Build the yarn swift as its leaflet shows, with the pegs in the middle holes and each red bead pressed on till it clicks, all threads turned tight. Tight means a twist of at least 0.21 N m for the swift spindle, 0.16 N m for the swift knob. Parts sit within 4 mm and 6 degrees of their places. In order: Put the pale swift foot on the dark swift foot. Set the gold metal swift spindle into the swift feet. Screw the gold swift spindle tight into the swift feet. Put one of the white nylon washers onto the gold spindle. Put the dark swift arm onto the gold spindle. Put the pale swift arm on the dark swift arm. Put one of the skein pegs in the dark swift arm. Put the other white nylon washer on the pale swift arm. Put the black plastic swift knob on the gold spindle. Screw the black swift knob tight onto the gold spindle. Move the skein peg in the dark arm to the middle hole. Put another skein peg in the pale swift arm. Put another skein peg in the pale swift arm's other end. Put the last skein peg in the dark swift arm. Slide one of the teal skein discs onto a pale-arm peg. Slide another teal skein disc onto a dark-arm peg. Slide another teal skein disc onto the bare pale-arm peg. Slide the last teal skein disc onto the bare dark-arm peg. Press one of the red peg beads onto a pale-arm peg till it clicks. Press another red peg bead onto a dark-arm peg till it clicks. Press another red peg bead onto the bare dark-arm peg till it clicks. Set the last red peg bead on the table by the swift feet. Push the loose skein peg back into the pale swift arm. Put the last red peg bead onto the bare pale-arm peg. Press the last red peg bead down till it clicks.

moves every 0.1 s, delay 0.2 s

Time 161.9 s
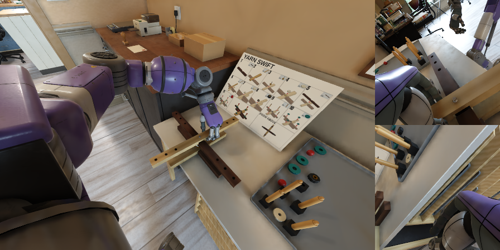C547 R518627229448515584569566531005t515537624i521556625m504556625r487557621e520566118 L518612335495600498447499585024t515473624i523434626m506434626r490457555e445546333 E545547

hold
hold
L500500500
hold
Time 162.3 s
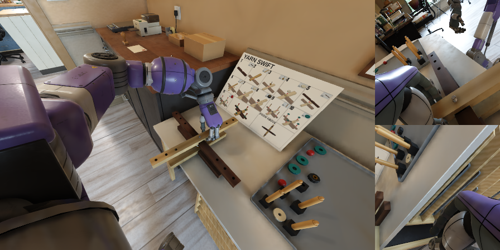C547 R518627229448515584569566531005t515537624i521556625m504556625r487557621e520566118 L518613335495600498447500585024t515473624i523434626m506434626r490457555e445546333 E545547

hold
L500501500
L500503500
L500505500
L500507500
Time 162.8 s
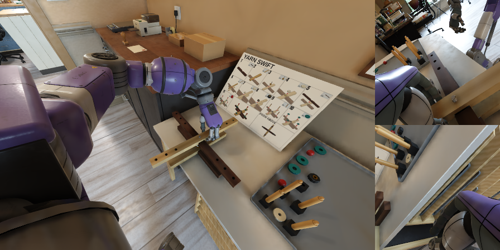C547 R518627229448515584569566531005t515537624i521556625m504556625r487557621e520566118 L518613336495600498447500585024t515473624i523434626m506434626r490457555e445547333 E545547

L500506500
L500505500
hold
hold
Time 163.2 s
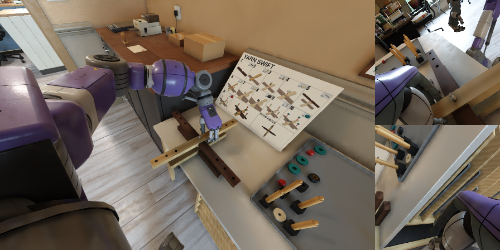C547 R518627229448515584569566531005t515537624i521556625m504556625r487557621e520566118 L518616335495600497447500585024t515473624i523434626m506434626r490457555e445548333 E545547

hold
Lt502481494i499510497m499510496
Lt501500500i500501500m500501500
Lt500501500i500499500m500499500
